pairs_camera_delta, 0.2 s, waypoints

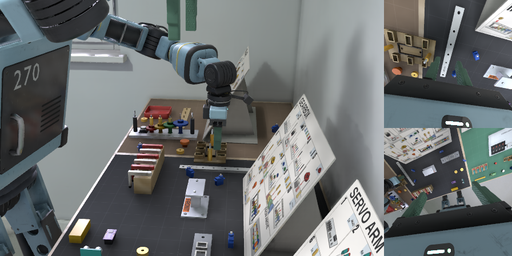R -16 -185 845, 0 94 35, -24 34 -91, 110. L 76 43 1345, -2 93 36, -10 35 -93, 38. Base. Camera 600, 0 -94 -35

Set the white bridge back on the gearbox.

R: position x=+0 y=+0 z=+1 | L: position x=+2 y=+42 z=+13 rotation rx=-0.1 ry=+0.2 rz=-0.1 | base forward=+0 left=+0 turn_left=+0.0
